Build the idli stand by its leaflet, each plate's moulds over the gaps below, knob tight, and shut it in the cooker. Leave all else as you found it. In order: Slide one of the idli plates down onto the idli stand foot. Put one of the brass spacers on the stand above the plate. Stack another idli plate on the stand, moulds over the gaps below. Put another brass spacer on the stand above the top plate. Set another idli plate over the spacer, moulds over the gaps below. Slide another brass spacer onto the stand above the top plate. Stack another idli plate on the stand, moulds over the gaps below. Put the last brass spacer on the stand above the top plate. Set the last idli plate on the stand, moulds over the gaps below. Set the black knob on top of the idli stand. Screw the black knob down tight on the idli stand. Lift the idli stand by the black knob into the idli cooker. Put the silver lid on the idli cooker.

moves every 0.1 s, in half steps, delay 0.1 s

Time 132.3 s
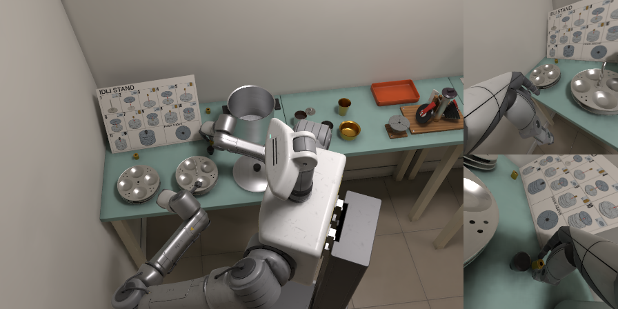C554 R459884548510598514417500556010t515532634i517570636m507547580r489543571e552845488 L430853452512597523588500453061t510502634i516396636m507453580r489457571e417803344

Rt501505500i500494500
Rt500502499i500497499
Rt501506498i501493498m500500499r500500498
Rt501509497i502490497m500500496r500500497
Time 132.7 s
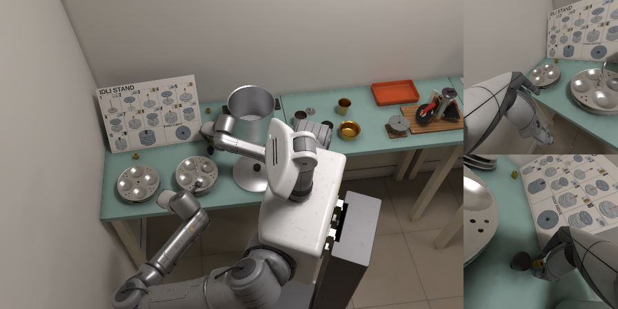C554 R459884548510598514417500556007t516534635i516567636m507547580r489543571e552845488 L430853452512597523588500453061t510502634i516396636m507453580r489457571e417803344

R501490497t501510497r500500497
R501482497t501510497m500500496r500500497
R502470499t501509498m500500497r500500497
R502464499t501509498m500500497r500500497
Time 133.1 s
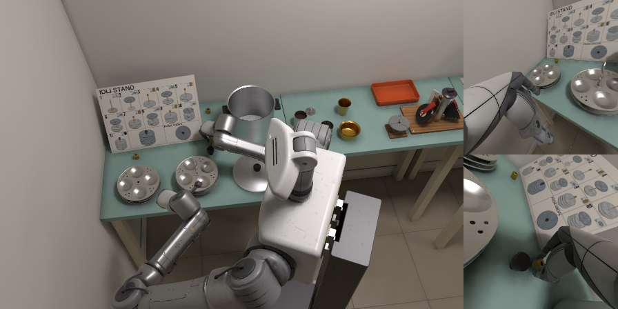C554 R459883548510598514417500556006t516535634i517567636m507547576r489543568e552845488 L430853452513597523588500453061t510502634i516396636m507453580r489457571e417803344

R501468497t501509498m500500497r500500497
R501476497
Rt501509498m500500497r500501497
R501492497
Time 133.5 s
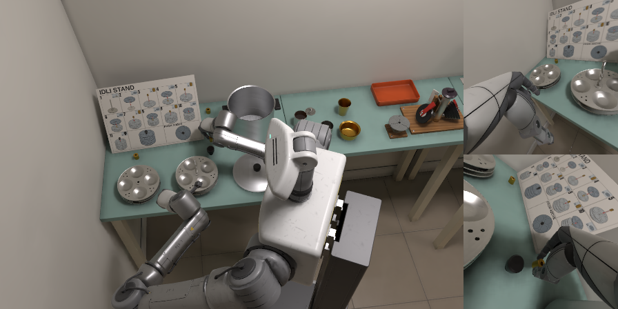C554 R459877548510598515417500556006t516535634i517567636m507547572r489543564e552844490 L430853452513597523588500453061t510502634i516396636m507453580r489457571e417803344

R501496497t501509497m500500497r500501498
hold
Rt501509497m500501498r500501499
hold
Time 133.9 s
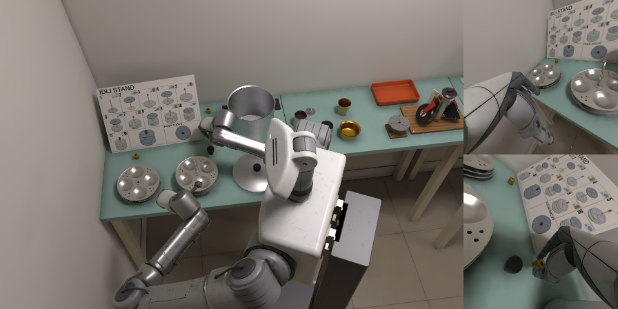C554 R459877548510598514417500556006t516535634i517567636m507547569r489545562e552844490 L430853452512597523588500453061t510502634i516396636m507453580r489457571e417803344

R501496497
R499484494t501509498r500501499
R497468486500498500500
R493450468500494500500
